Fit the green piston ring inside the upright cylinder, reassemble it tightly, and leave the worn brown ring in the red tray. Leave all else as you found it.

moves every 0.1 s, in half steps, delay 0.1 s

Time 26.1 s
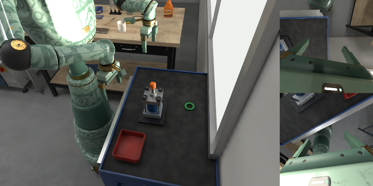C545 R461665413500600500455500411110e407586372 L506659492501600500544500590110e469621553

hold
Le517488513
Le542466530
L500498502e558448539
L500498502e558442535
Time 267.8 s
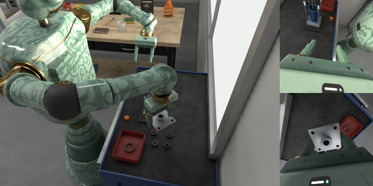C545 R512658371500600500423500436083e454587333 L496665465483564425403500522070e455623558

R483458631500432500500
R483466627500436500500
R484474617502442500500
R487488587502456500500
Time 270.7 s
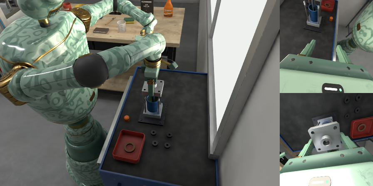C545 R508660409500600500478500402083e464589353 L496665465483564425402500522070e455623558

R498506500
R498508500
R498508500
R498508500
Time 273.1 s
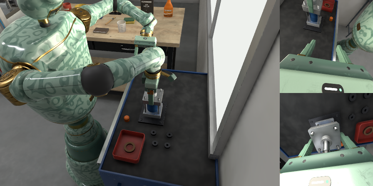C545 R507673408500600500478500402083e466596353 L496665465483564425402500522070e455623558

hold
R500498500
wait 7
R500500500500500500518
hold
hold
hold
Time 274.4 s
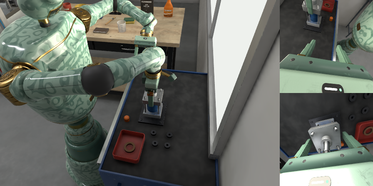C545 R508673408500600500478500402101e466596353 L496665465483564425402500522070e455623558

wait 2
R498498500
hold
R498484500
R498466500
R500436498500504500500
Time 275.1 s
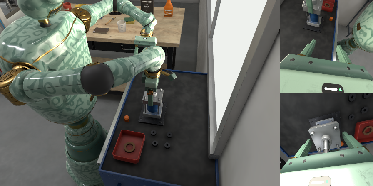C545 R507670409500600500478500402101e466594353 L496665465483564425402500522070e455623558

R500408494500508500500
R499388488500510500500
R497386480500510500500
R498418464500508500500
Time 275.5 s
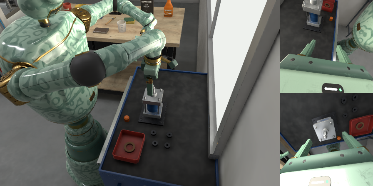C545 R507649406500600500472500404101e461583352 L496665465483564425402500522070e455623558

R499462446500506500460
R500518432500508502460
R500564426500510502460
R498596428500510500478
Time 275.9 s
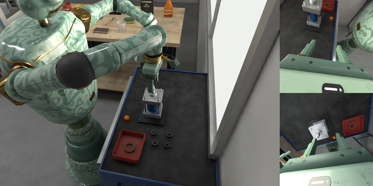C545 R507650393500600500467500406050e457583342 L496665465483564425402500522070e455623558

R498608432500510500500
R497614440500512500500
R499616448500512500500
R498614462500510500500
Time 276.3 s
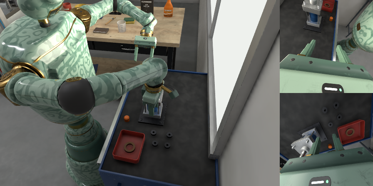C545 R507674380500600501459500409039e458596333 L496665465483564425402500522070e455623558

R499606474500510500500
R499584484
R498558492498504498500
R498528498
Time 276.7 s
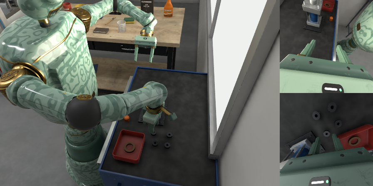C545 R507692376500600500455500411039e459606331 L496665465483564425402500522070e455623558

R498510500
hold
hold
R500514500
R500528502
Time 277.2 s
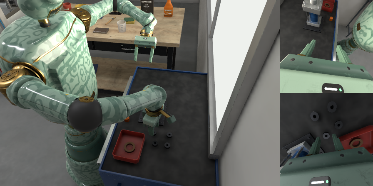C545 R507693376500600500454500411039e460608332 L496665465483564425402500522070e455623558

R498536502
R498530500
R500518500
hold
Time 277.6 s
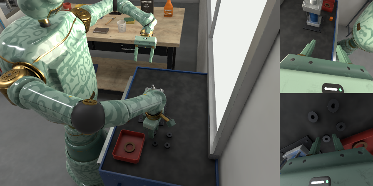C545 R507700376500600500454500411039e461612332 L496665465483564425402500522070e455623558

hold
R500498500502502500475
hold
R498498500500500500500
